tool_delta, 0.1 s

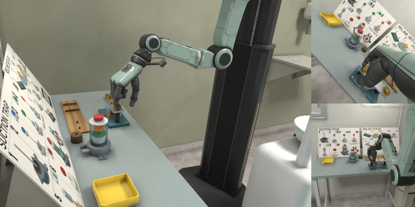R -92 412 960, 0 100 0, -76 0 -65, 27, tips 19 25 149, 20 88 150, 8 52 89, -13 48 80. Base. Camera 1325, 3 38 92, 100 -7 0

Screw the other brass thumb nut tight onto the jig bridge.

R480503499500500500503t500500500i499505501m500500500r500500500
